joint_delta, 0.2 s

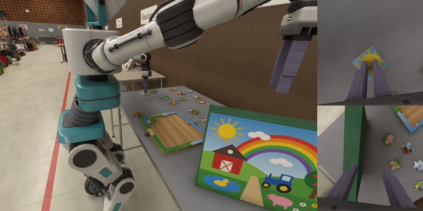R joints 129 62 -106 48 -89 115 -148, 436 -603 358, 1 0 -100, 75 66 1, 58. L joints 71 59 -80 115 79 -88 30, 405 264 67, 0 0 -100, 42 91 0, 12. Torso joints 324. Base. Camera -20 -818 458, 41 82 -40, 90 -43 4

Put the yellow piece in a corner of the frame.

R500500500499500500499500 L519436504491508472451488 B500500500
